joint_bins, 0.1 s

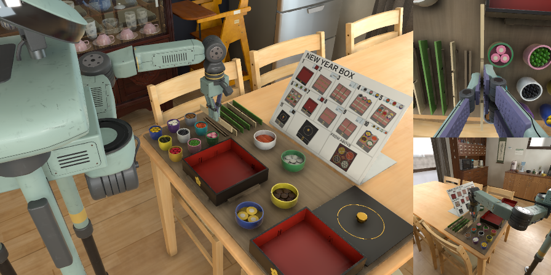R joints -92 103 87 99 77 91 66, 612 340 817, 1 1 -100, -96 -28 -1, 3. Torso joints 543. Base. Camera 241 -670 1523, 25 76 -60, 94 -34 -3

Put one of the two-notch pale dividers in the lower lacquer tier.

124 130 125 145 125 125 109 0 128 128 128 128
